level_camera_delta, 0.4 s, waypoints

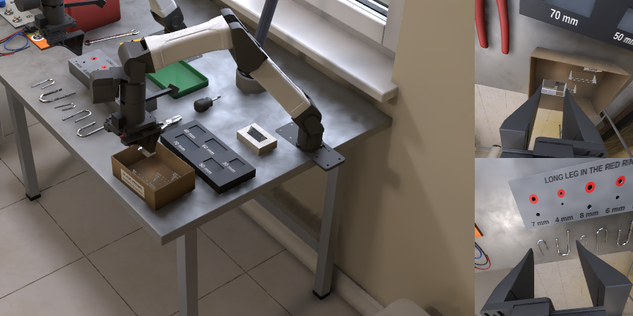R -424 1129 1848, -3 100 -3, 64 -1 -77, 75. L -190 1168 1473, -7 100 -7, 67 0 -74, 39. Camera 1252, 1 63 77, 100 -2 0

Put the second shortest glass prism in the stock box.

R500500500 L500505500500500500498
